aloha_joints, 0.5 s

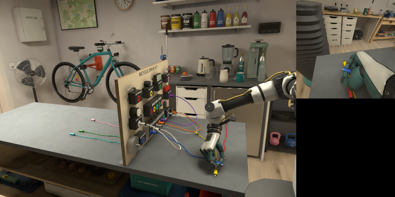R joints -23 84 99 130 -69 -60, 255 -397 22, -42 25 -87, 50 87 0, 2, tips 18 34 107, 19 56 109, 6 45 63, -10 42 56, -22 42 51. Torso joints 359. Base. Camera 177 403 560, 42 -86 -29, -90 -42 -5
[-0.399, 1.465, 1.720, 2.261, -1.212, -1.053, 0.02, 0.018, 0.034, 0.107, 0.019, 0.056, 0.109, 0.006, 0.045, 0.063, -0.010, 0.042, 0.056, -0.022, 0.042, 0.051, 0.359, 0.000, 0.000, 0.000]

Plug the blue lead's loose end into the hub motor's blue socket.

[-0.399, 1.423, 1.841, 2.177, -0.889, -0.697, 0.00, 0.019, 0.042, 0.103, 0.021, 0.047, 0.103, 0.006, 0.045, 0.064, -0.011, 0.044, 0.055, -0.021, 0.042, 0.051, 0.359, 0.000, 0.000, 0.000]
